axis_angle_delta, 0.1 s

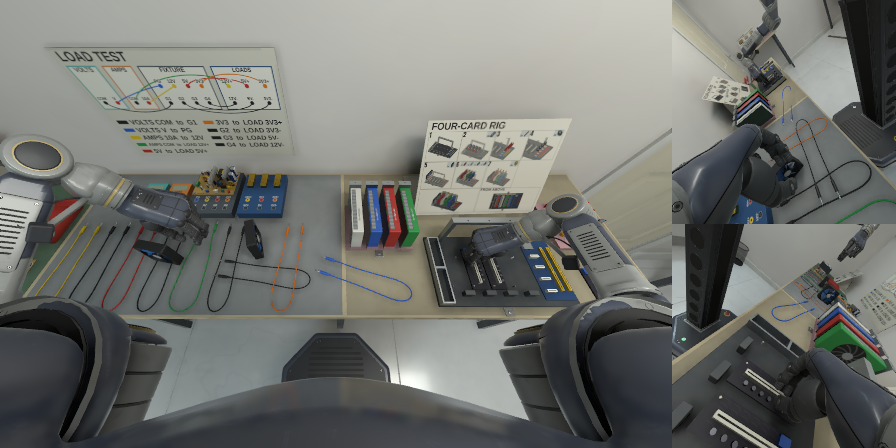R 367 -407 34, -2 0 -100, -3 100 0, 3, tips 14 38 125, 23 56 125, 6 55 125, -10 43 56, -22 42 50. L 347 328 208, 0 -1 -100, 0 100 -1, 23, tips 15 -28 124, 24 -65 125, 6 -66 125, -10 -40 66, -21 -39 60. Base. Head 0 57. Camera 102 0 647, 54 0 -84, 0 -100 0

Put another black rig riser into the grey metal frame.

right position: 0.0 0.1 -0.6; gripper: 0.0; thumb: 0.0 1.8 -0.7; index: -0.1 -0.8 -0.3; middle: -0.1 -1.0 -0.5; ring: 0.0 -0.1 0.0; little: 0.1 -0.1 0.0
left position: 0.0 0.0 0.0; rotation: -0.99 -0.10 0.03 0.1; gripper: 2.3; thumb: 0.0 0.1 0.0; index: 0.0 0.0 0.0; middle: 0.0 0.1 0.0; ring: 0.0 0.0 0.0; little: 0.1 0.0 -0.1
head: -0.1 -0.1
